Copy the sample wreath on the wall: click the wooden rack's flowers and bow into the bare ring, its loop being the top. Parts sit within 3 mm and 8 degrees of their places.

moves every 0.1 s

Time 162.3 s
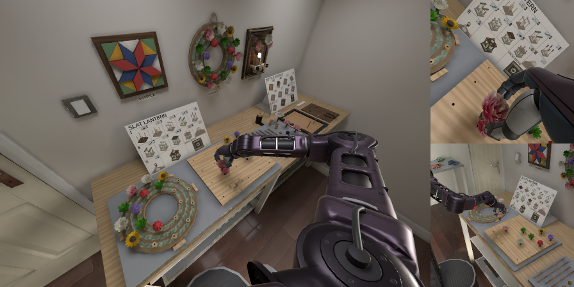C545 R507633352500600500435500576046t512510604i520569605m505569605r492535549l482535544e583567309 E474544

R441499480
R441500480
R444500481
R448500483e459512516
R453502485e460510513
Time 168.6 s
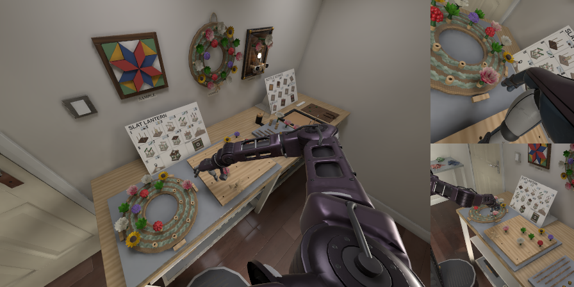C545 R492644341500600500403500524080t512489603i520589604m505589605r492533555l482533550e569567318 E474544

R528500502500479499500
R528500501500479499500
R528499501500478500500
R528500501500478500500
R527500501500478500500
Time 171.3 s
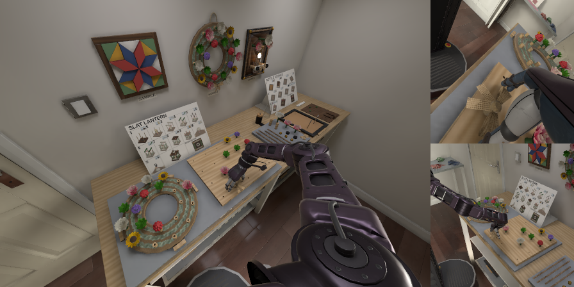C545 R527665344500600500420500440080t512489603i520589604m505589605r492533555l482533550e569582314 E474544

hold
Rt500509502i500495501m500495500
Rt500510502
Rt500509501i500494500m500495500
Rt500502500i499500500m500495500
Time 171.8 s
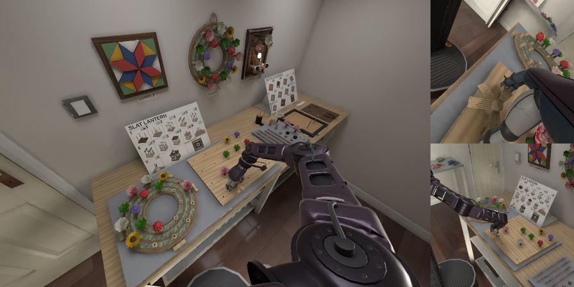C545 R527665344500600500420500440077t512494604i520585605m505584605r492533555l482533550e569582314 E474544

Rm500495500
Rm500495500
Rt500505501i500497501m500499500
Rt500510502i500494501m500498500r500501499l500500499
Rt500511502r500500498l500500498
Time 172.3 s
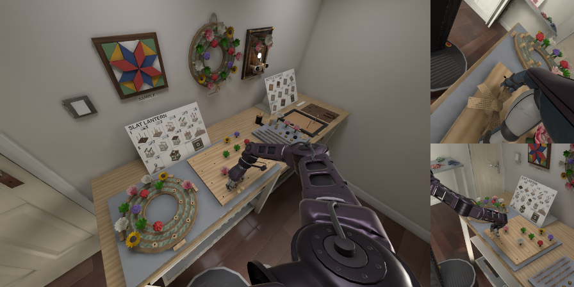C545 R527665344500600500420500440075t512494604i520585605m505581605r492534554l482533550e569582314 E474544

Ri500496501m500497500r500500497l501500498
Rl501500498
Rr500500498l501500498
Rr500500498l500500498
hold
R499493499
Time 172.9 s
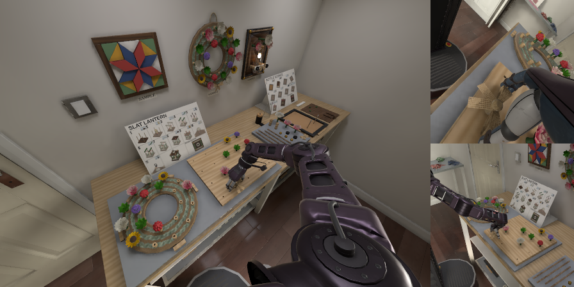C545 R527665344500600500420500440075t512495604i520585605m505580605r492533550l482533546e569582314 E474544

R499482499r499501499l500501499
R499470499e512480502
R499461498
R497458497
R493458493i500495501r500501499l500500499
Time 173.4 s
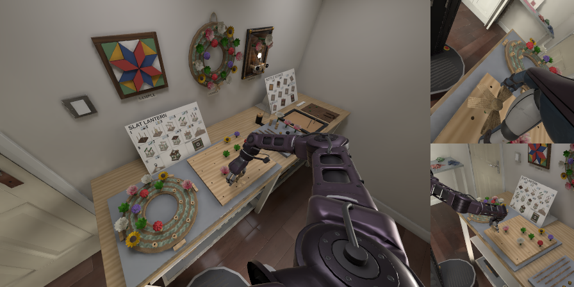C545 R526649344500600501420500440075t512495604i520586605m505581605r491534550l482534545e575573314 E474544

R485464487
R477474480
R468485473
R461493468e495497504
R456498464e490498507
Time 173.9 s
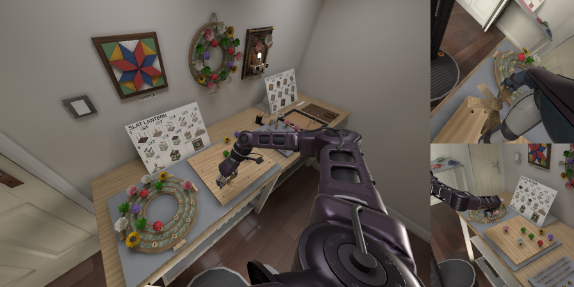C545 R513640333500600500420501440075t512495604i520586605m505581605r491535549l482534544e577568313 E474544

R453499462
R452500460
R453499460
R453499460
R453499460e469503514
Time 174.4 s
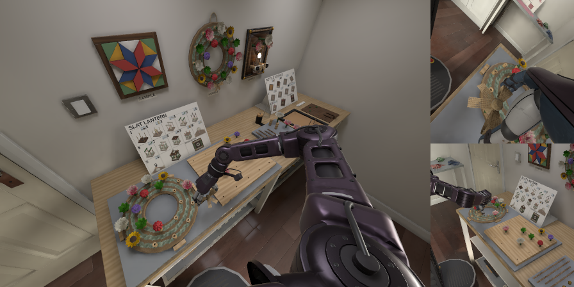C545 R491640315501600500420501440075t512495604i520586605m505581605r491535549l482534544e568569318 E474544

R452499460e463502515
R453500461e459502514
R455500462e458502512
R458500465
R463502468
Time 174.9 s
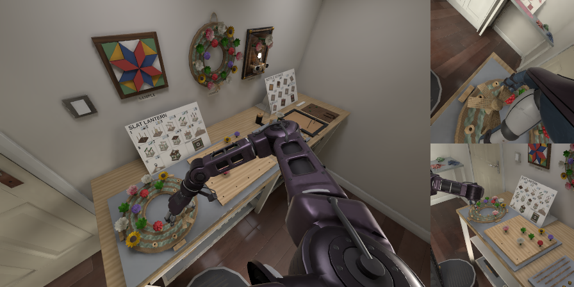C545 R470640298501600500420501440075t512495604i520586605m505581605r491535549l482534544e549570325 E474544

R468507472
R474515478
R481523484
R488525490
R495522494
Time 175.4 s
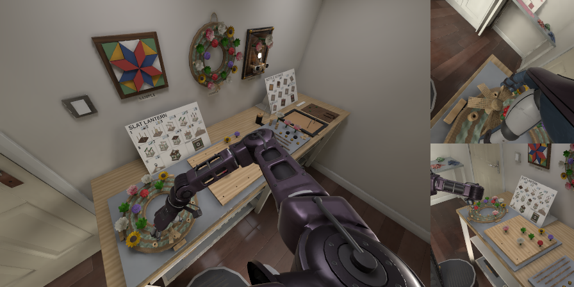C545 R460648289500600500420500440075t512495604i520586605m505581605r491535549l482534544e535577324 E474544

R498515497
hold
R499502499
hold
hold
R499508500
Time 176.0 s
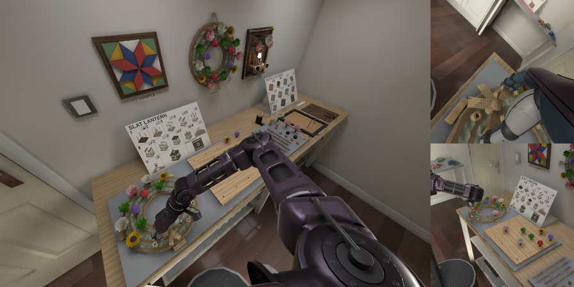C545 R460652289500600500420500440075t512495604i520586605m505581605r491535549l482534544e534580323 E474544

R499515500
R500518499
R500514499
R500510499
R500508499
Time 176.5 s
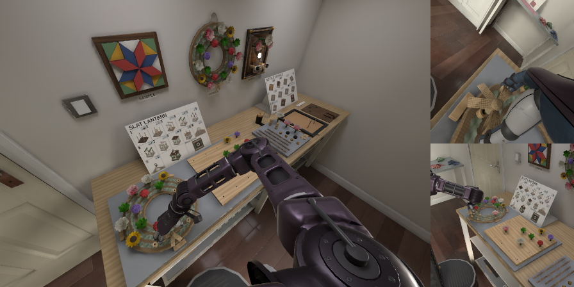C545 R460658289500600500420500440075t512495604i520586605m505581605r491535549l482534544e533584322 E474544

R499506499
hold
R499500499
hold
hold
R499502499t501520501i499490502m500491500r500500501
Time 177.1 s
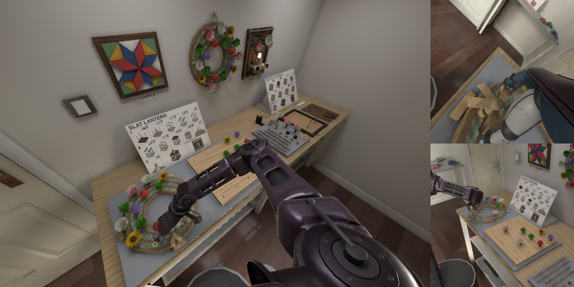C545 R460659289500600500420500440075t512495604i520585605m505581605r491535549l482534544e533585321 E474544

R499504499t501521501
Rt500506501i500497501m500497500r500501500
Rt500498500i500501500m500502500r500500499
Rt500496500i500503500m500504500
Rt500495499i500504499m500506500
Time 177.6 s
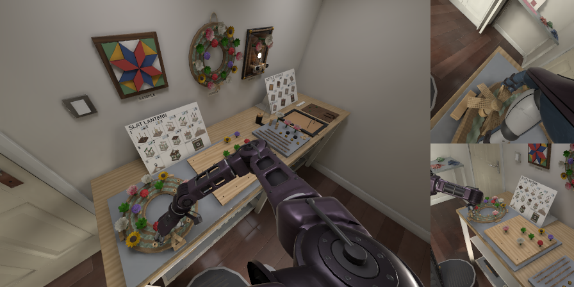C545 R460660289500600500420500440079t512493604i520587605m505582605r492535549l482534544e533585321 E474544

R500500499t500495499m500508500r500499502l500500501
Rt500497499r500499504
Rt501499500r500499503l501499504
Ri500499500
Rr500500502l500499503
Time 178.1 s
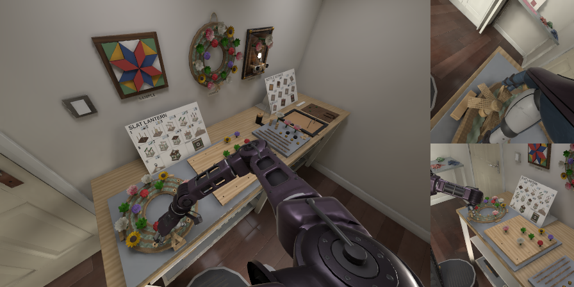C545 R460660289500600500420500440080t513489603i520590604m505590605r492534552l482533548e533586321 E474544

hold
R500496499r500500502l500500502e499495502
R500492499r500500502
R499487499
R498484498
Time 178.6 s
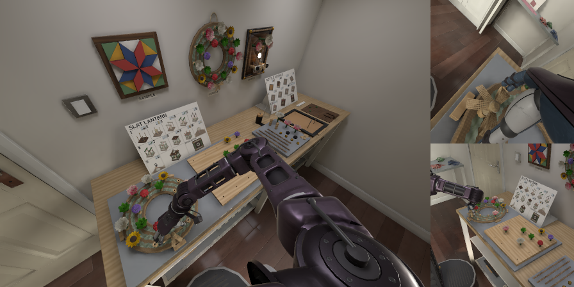C545 R460658289500600500420500440080t513489603i520589604m505590605r492534555l482533550e533583322 E474544

R493485493
R486489487
R480494482
R478498480
R482502484
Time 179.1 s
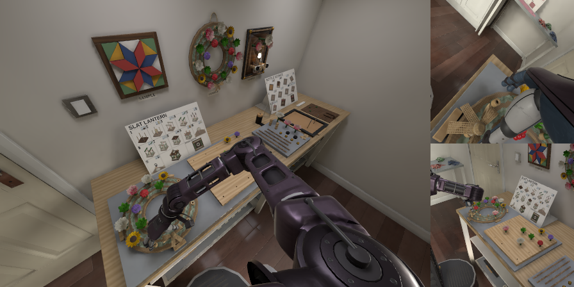C545 R453654284500600500420500440080t513489603i520589604m505590605r492534555l482533550e527583322 E474544

R488505489
R494505494
hold
hold
hold
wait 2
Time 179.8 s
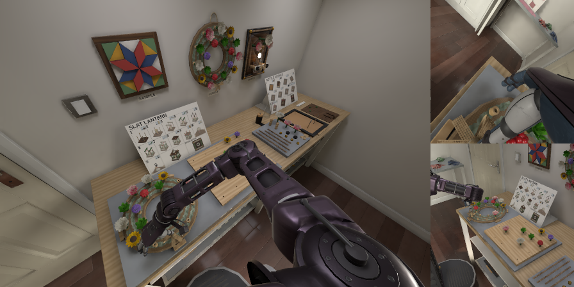C545 R450655281500600500420500440080t513489603i520589604m505590605r492534555l482533550e524586320 E474544

R500500499
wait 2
R500500499
R501500500
R505497504500502500500
R511495509500503500500
R518496516500505500500
R522500519500505500500
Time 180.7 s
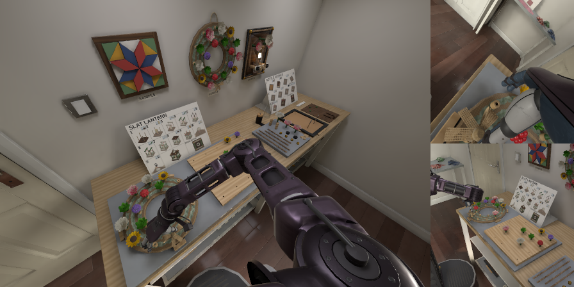C545 R454654285500600500418500443080t513489603i520589604m505590605r492534555l482533550e529584321 E474544

R518508516500505500500e520497502
R511516510
R504518504
R501515500
R500508499
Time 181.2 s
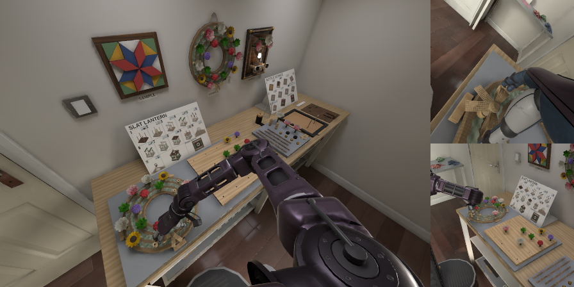C545 R460660289500600500415500447080t513489603i520589604m505590605r492534555l482533550e534585321 E474544

hold
hold
Rt500505501i500493501m500495500
R499500499i500491501
Rt499505501i500492501m500495500
